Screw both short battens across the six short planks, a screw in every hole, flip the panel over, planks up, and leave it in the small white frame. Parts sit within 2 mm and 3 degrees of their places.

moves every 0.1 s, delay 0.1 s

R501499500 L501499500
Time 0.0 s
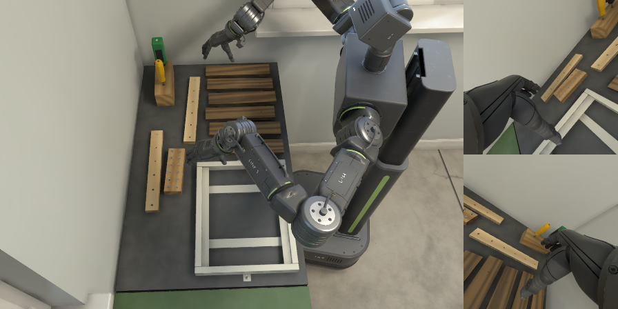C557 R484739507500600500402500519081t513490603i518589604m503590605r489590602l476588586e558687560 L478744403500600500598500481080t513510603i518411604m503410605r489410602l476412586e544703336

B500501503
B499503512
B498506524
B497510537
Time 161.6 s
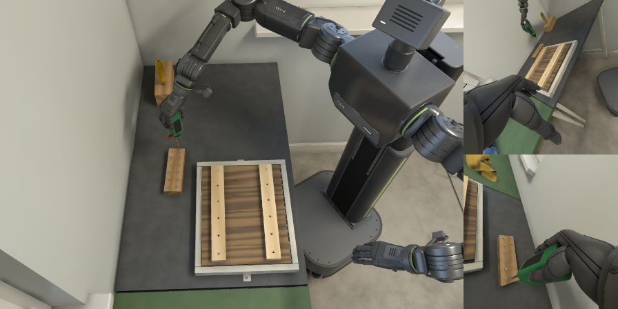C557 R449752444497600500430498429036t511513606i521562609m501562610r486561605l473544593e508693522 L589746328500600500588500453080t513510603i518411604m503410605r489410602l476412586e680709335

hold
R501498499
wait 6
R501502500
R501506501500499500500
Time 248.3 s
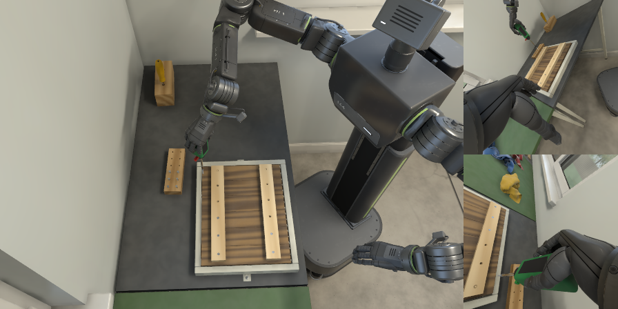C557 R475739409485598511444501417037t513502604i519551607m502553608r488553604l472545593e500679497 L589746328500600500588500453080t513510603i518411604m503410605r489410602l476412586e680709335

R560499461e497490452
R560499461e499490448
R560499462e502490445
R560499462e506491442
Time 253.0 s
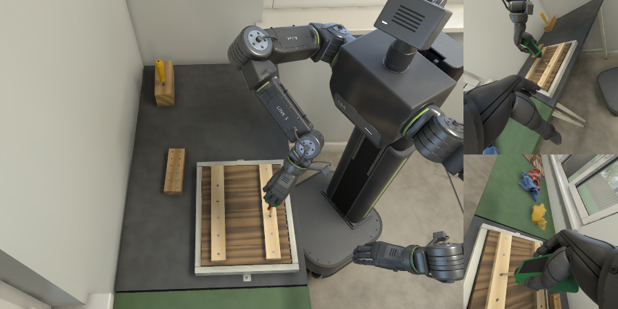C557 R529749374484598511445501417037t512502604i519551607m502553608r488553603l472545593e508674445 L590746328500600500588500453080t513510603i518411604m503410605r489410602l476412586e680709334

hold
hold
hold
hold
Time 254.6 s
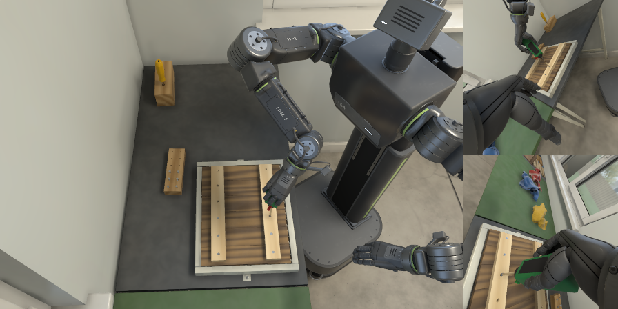C557 R529750374484598511445501417037t512502604i519551607m502553608r488553604l472545593e508674445 L590746327500600500588500453080t513510603i518411604m503410605r489410602l476412586e680709334

hold
hold
hold
hold
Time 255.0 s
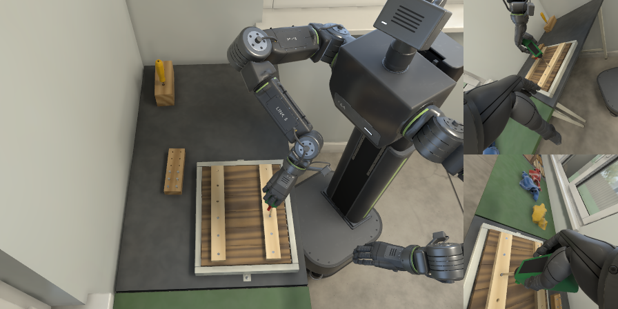C557 R529750374484598511445501416037t512502604i519551607m502553608r488553604l472545593e508674445 L590746327500600500588500453080t513510603i518411604m503410605r489410602l476412586e680709334

hold
hold
hold
hold
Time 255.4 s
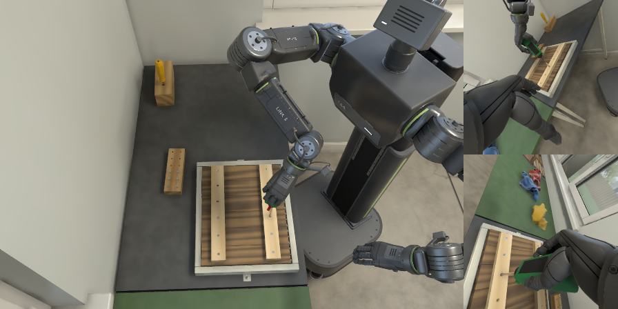C557 R529750374484598511445501416037t512502604i519551607m502553608r488553604l472545593e508674445 L590746327500600500588500453080t513510603i518411604m503410605r489410602l476412586e680709334

hold
hold
hold
hold
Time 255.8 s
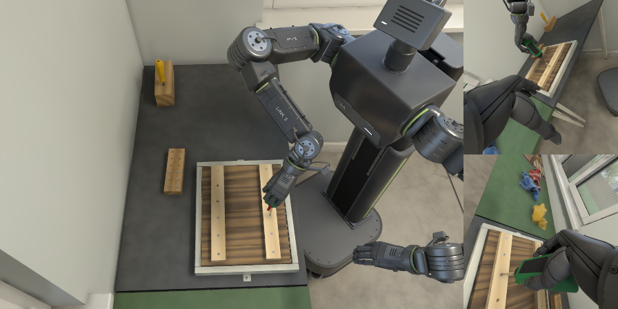C557 R529750374484598511445501416037t512502604i519551607m502553608r488553604l472545593e508674445 L590746327500600500588500453080t513510603i518411604m503410605r489410602l476412586e680709334

R499507503
R498510503
hold
R498511503
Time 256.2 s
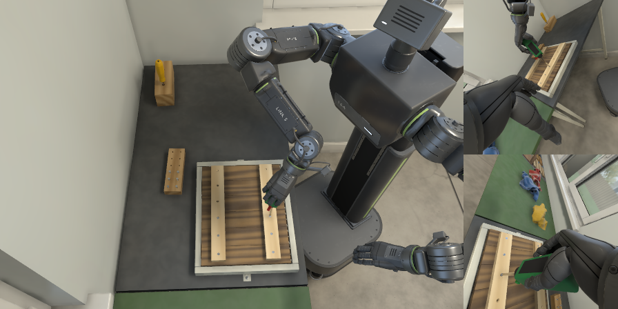C557 R529750374484598511445500416037t512502604i519551607m502553608r488553604l472545593e507675445 L590746328500600500588500453080t513510603i518411604m503410605r489410602l476412586e680709334

hold
hold
R498511503
hold
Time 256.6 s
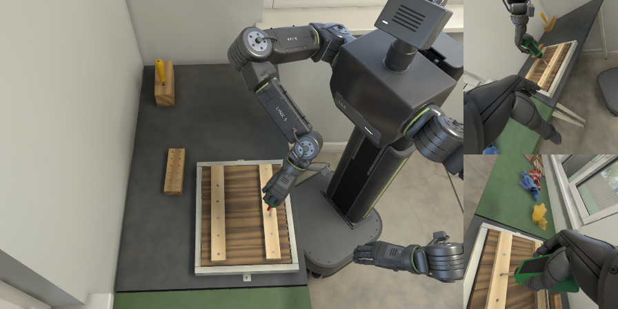C557 R529751374484598511445500416037t511502604i519551607m502553608r488553604l472545593e507675445 L590746328500600500588500453080t513510603i518411604m503410605r489410602l476412586e680709334

R499511503
R499511503e501504496
R499511503e501504496
R499511503e500504497
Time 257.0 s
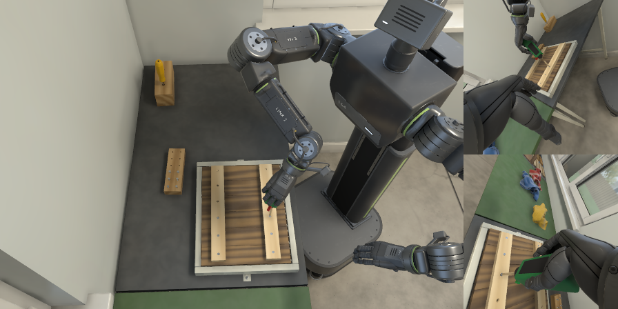C557 R528751374484598511445501416037t511502604i519551607m502553608r488553604l472545593e507675444 L590746328500600500588500453080t513510603i518411604m503410605r489410602l476412586e680709334

R498511503e500506497
R498511503e499505498
R498511503
R498511503
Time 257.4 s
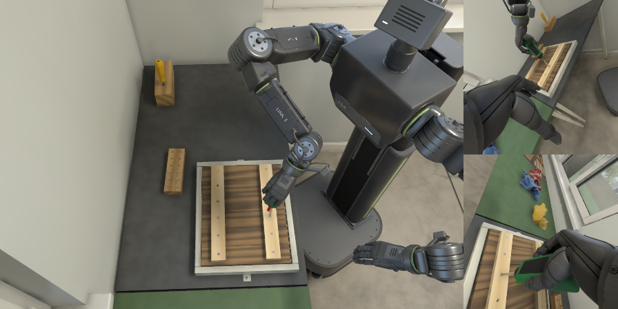C557 R529751374484598511445501416037t511502604i519551607m502553608r488553604l472545593e508675444 L590746328500600500588500453080t513510603i518411604m503410605r489410602l476412586e680709334

R499512503
hold
hold
Rt504518499
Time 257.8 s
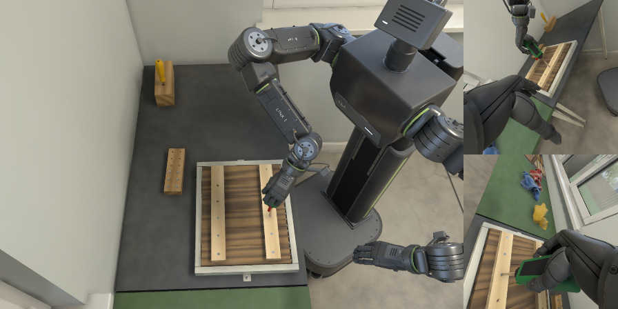C557 R529752374484598511446501416037t508501604i519549607m502552608r488554604l472546593e508675444 L590746328500600500588500453080t513510603i518411604m503410605r489410602l476412586e680709334

Rt504518499
hold
Rt507518500
R498510503t508517500
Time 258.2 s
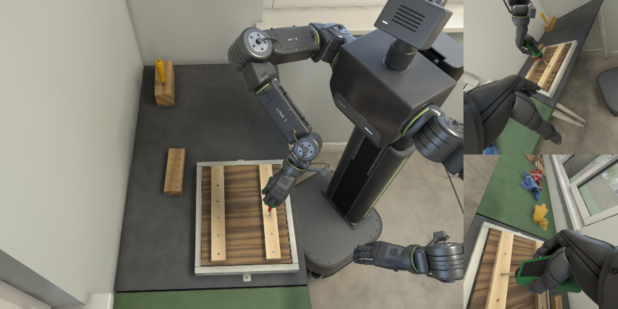C557 R529752374484598511446501416037t505500604i519548607m503552608r488554603l472547593e508675444 L590746328500600500588500453080t513510603i518411604m503410605r489410602l476412586e680709334

Rt510517500
R499509503
R500505503
R500502502
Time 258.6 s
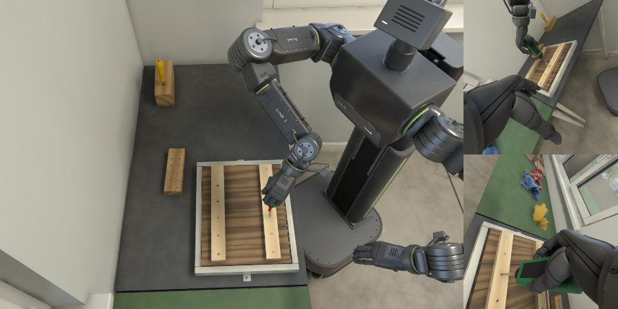C557 R528752374484598511446501416036t506500604i519547606m503551607r488553603l472546593e508675444 L590746328500600500588500453080t513510603i518411604m503410605r489410602l476412586e680709334

R500499502
R500495502
R501490502t499518499
R498484504t494518498i499492497
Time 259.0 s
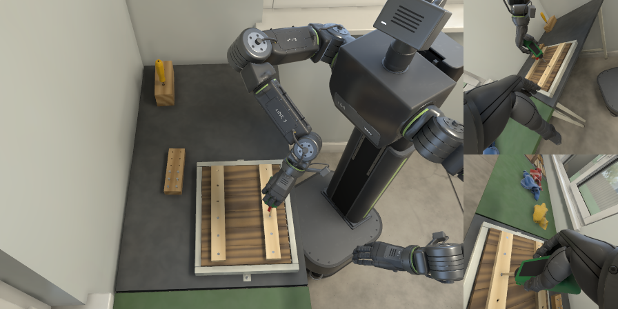C557 R528752374484598512445501416038t512500604i519548607m503551608r488553603l472545593e508675444 L589746327500600500588500453080t513510603i518411604m503410605r489410602l476412586e680709334

R489479508t489519498i499490497m500494498l505500500
R476479515t487520497e493487526
R459485523t486520496e487491539
R446491530l506497499e484496548
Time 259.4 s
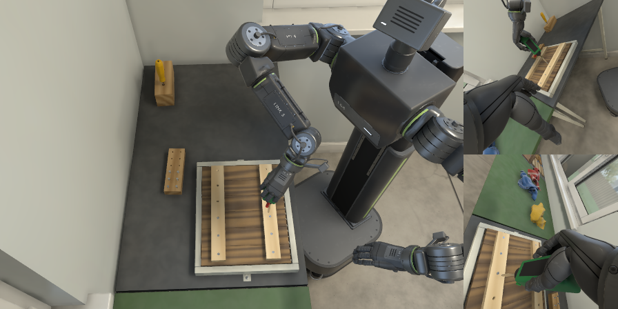C557 R524746376485598511444501417038t508500604i520548607m502552608r488553603l471547593e506671451 L590746327500600500588500453080t513510603i518411604m503410605r489410602l476412586e680709334

R438496534501500501500e483501554
R435498537e485504555
R434498537e489505553
R434498537e492505551
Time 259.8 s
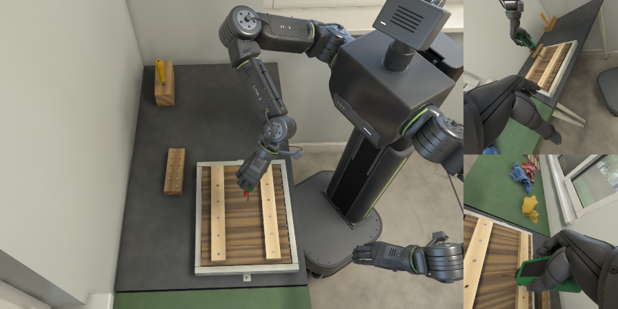C557 R508745384485598512445501417037t507500604i520548607m502552608r488554604l471547593e501671464 L589746328500600500588500453080t513510603i518411604m503410605r489410602l476412586e680709334

R434498537e494508549
R434498537501500501500e496509544
R434499537e498509539
R434499537e498515537
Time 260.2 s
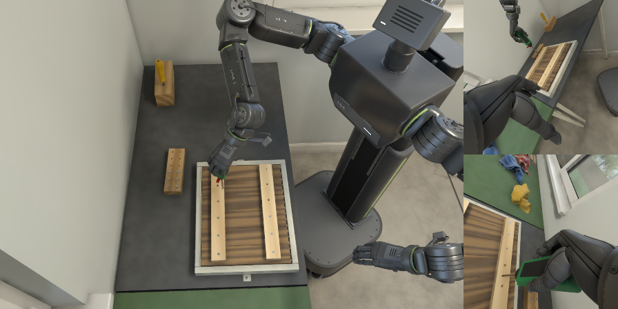C557 R484745397484598512445502417037t506500604i520548607m502552608r488554604l471547593e499674483 L589746327500600500588500453080t513510603i518411604m503410605r489410602l476412586e680709335

R434499537e498519533
R434498537501501501500e499518528
R434498537e500514521
R435501537e500512515
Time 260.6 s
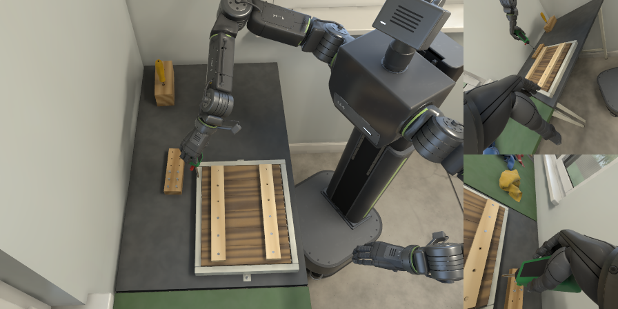C557 R466745406484598513445502417037t506500604i520548607m502552608r488554604l471547593e498679491 L589746328500600500588500453080t513510603i518411604m503410605r489410602l476412586e680709335

R439508535501500502500e498514508
R447516530e497516503
R463523521e496517498
R479525513e496514495
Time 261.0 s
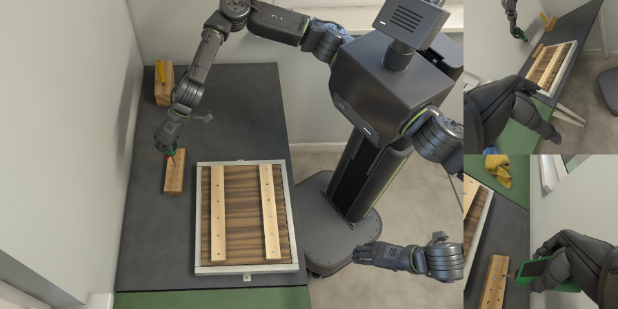C557 R446747417484598514444502417037t506500604i520548607m502552608r488554604l471547593e498683495 L589746328500600500588500453080t513510603i518411604m503410605r489410602l476412586e680709335

R492519506
hold
R501502500
hold
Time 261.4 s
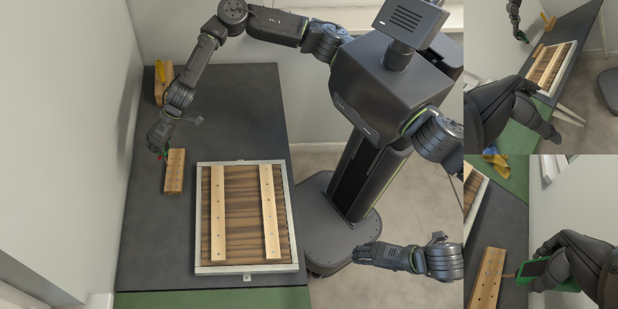C557 R441754420483598514444502417037t506500604i520548607m502552608r488554604l471547593e497687495 L589746328500600500588500453080t513510603i518411604m503410605r489410602l476412586e680709335

hold
hold
hold
hold
R502498500
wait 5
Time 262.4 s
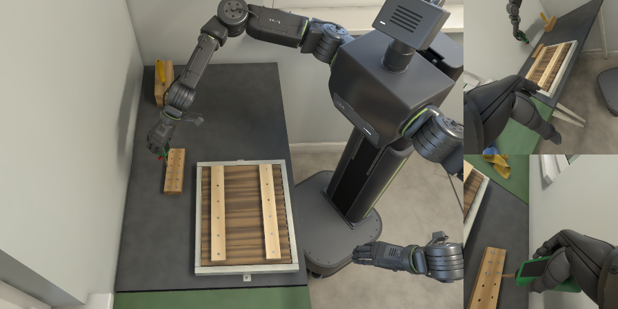C557 R441754420483597514444502417037t506500604i520548607m502552608r488554604l471547593e497687494 L589746328500600500588500453080t513510603i518411604m503410605r489410602l476412586e680709335

hold
R503500499499500500500
R505501497497500500500
hold
R504500499
hold
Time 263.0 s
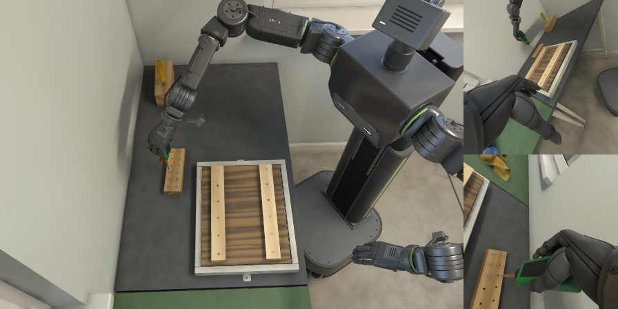C557 R442755419483598512444500417037t506500604i520548607m502552608r488554604l471547593e497687495 L589746328500600500588500453080t513510603i518411604m503410605r489410602l476412586e680709335

R502498501
hold
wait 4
R501502501
R501505500
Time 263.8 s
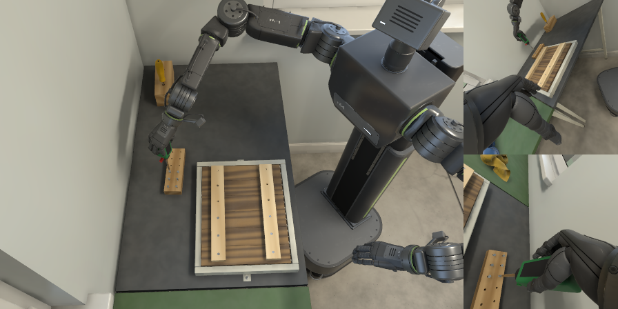C557 R442755419483598511444500417037t506500604i520548607m502552608r488554604l471547593e497687495 L589746328500600500588500453080t513510603i518411604m503410605r489410602l476412586e680709335

R501507500
R501506501
R501506501
R502507501
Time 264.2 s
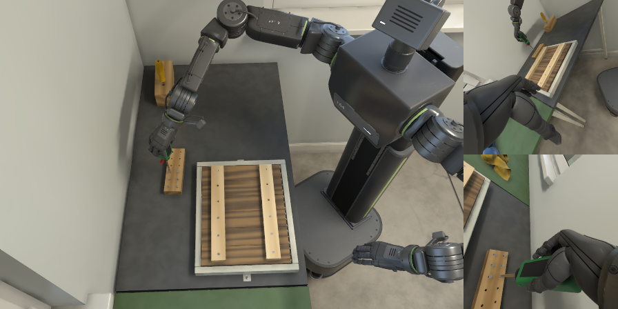C557 R442757419483598511444500417037t506500604i520548607m502552608r488554603l471547593e497688495 L589746328500600500588500453080t513510603i518411604m503410605r489410602l476412586e680709335

R502507501
R501507501
R500507501
hold
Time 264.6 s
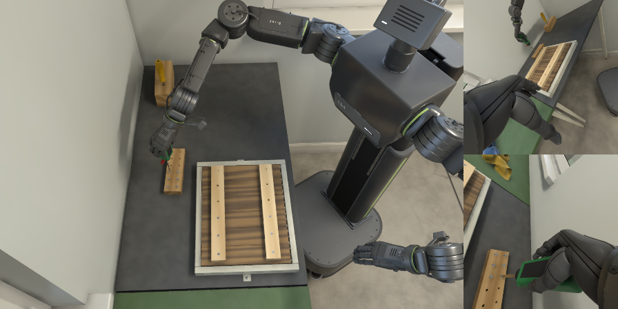C557 R442758418482598512444500417036t504501603i519547607m502551608r487553603l471548593e497689494 L590746328500600500588500453080t513510603i518411604m503410605r489410602l476412586e680709334

R501502502
R501499502
R501495502
R500490502
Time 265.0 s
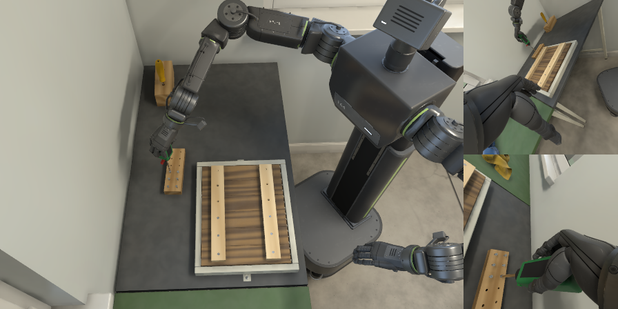C557 R442758418482598512444500417037t504500603i520547607m502551608r487554603l470548593e497689494 L590746328500600500588500453080t513510603i518411604m503410605r489410602l476412586e680709334

R500482501500500500500
R501473501
R502465501e503486503
R503460500e504483503
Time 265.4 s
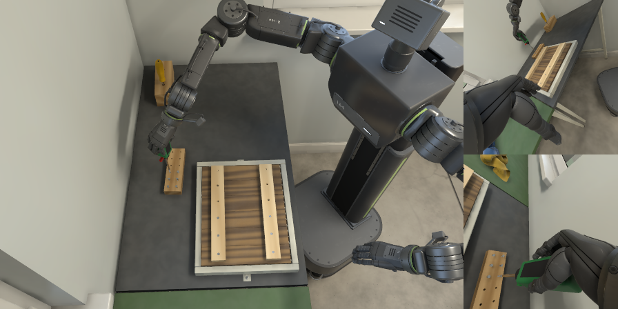C557 R442753419483598512444500417037t504500603i520547607m502552608r487554603l470548593e497687495 L589746328500600500588500453080t513510603i518411604m503410605r489410602l476412586e680709335

R510462494e504482501
R520468487e503483497
R535479476e502484491
R547487467e501484485
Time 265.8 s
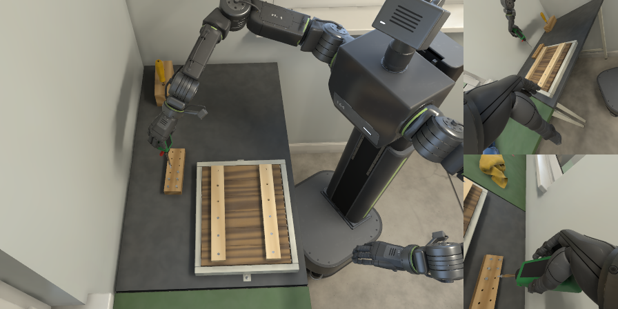C557 R445742416483598512444500417037t504500603i520547607m502552608r487554603l470548593e499682496 L589746328500600500588500453080t513510603i518411604m503410605r489410602l476412586e680709335

R555494460e500486478
R559497457e499488472
R560499457e499489468
R561499457e500489464
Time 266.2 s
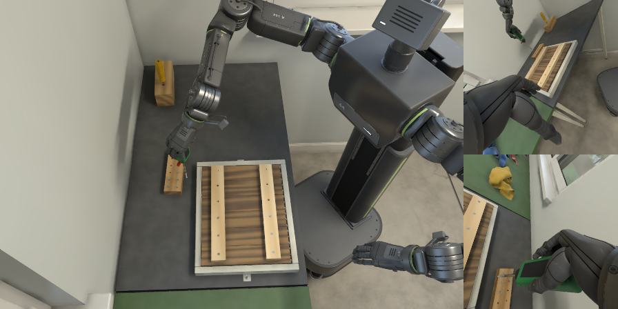C557 R462740404482598512444500417037t504500603i520547607m502552608r487554603l470548593e499678491 L589746328500600500588500453080t513510603i518411604m503410605r489410602l476412586e680709335

R561499458e501490460
R558499460e502491459
R547503468e502495464
R533507478e501500473
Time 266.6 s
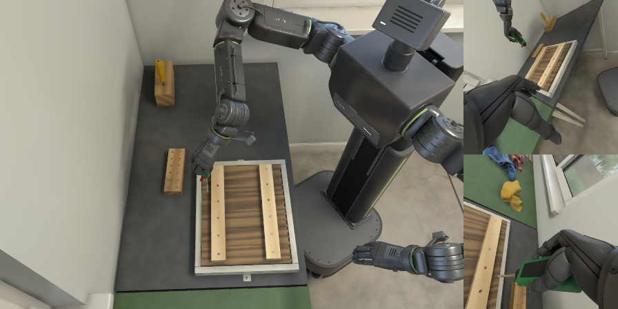C557 R480740391482598512444500417037t504500603i520547607m502552608r487554603l470548593e499674479 L589746327500600500588500453080t513510603i518411604m503410605r489410602l476412586e680709335

R519507489e500503484
Re500502492
hold
R501500501
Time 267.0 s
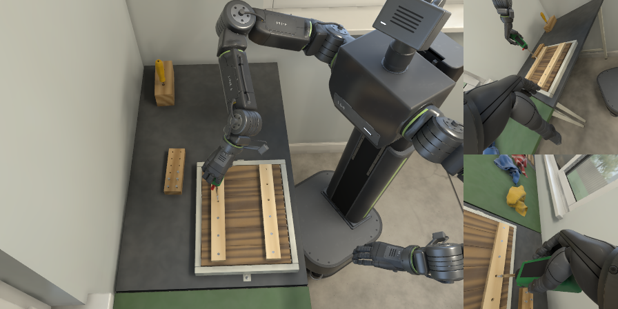C557 R486742386483598512444500417037t504500603i520547607m502552608r487554603l470548593e499674472 L589746327500600500588500453080t513510603i518411604m503410605r489410602l476412586e680709335

hold
hold
hold
hold
hold
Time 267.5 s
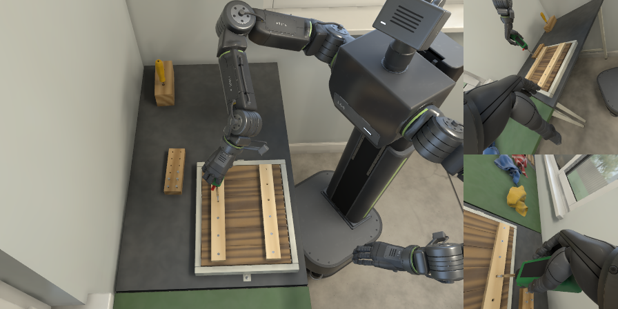C557 R486743386483598512444500417037t504500603i520547607m502552608r487554603l470548593e499674472 L589746327500600500588500453080t513510603i518411604m503410605r489410602l476412586e680709335

R501498502
hold
R501498503
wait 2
R500498502
hold
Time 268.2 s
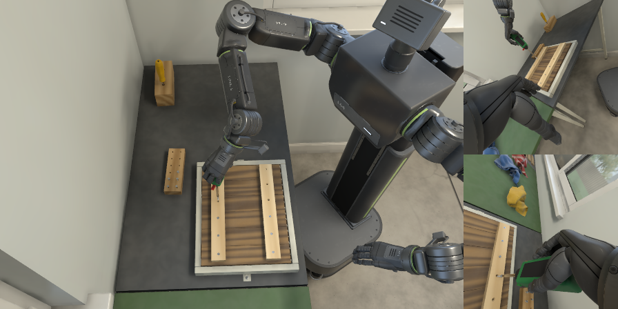C557 R486743387483598512444500417037t504500603i520547607m502552608r487554603l470548593e499674473 L589746327500600500588500453080t513510603i518411604m503410605r489410602l476412586e680709335

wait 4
R501501501
R501503500
R501504500
R501503501
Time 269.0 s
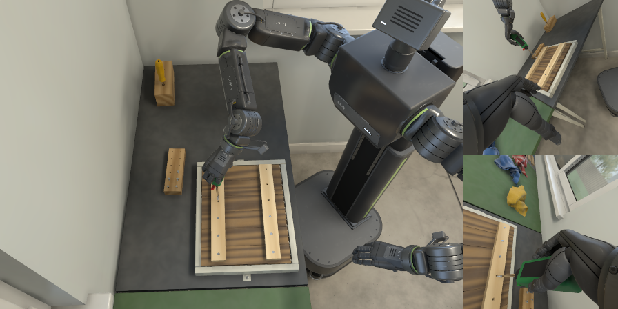C557 R486743386483598512444500417037t504500603i520547607m502552608r487554603l470548593e499675472 L589746327500600500588500453080t513510603i518411604m503410605r489410602l476412586e680709335

R501505502
R501508502
R501511503
R500512503
